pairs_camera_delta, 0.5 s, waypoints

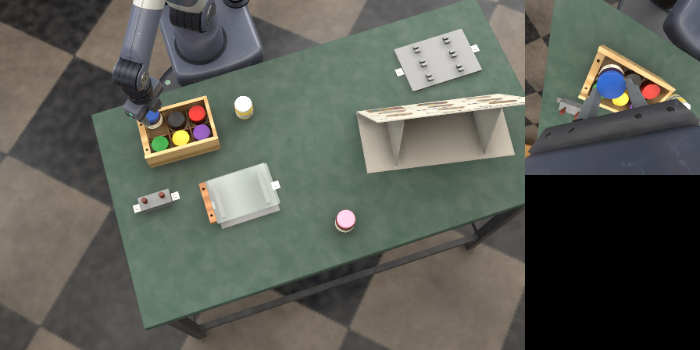R -303 -167 1672, 5 33 94, 49 -83 26, 47. Base. Camera 1652, -5 -33 -94

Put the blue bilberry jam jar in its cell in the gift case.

position x=+1 y=+15 z=+43 grip=-10 | base forward=+0 left=+0 turn_left=+0.0
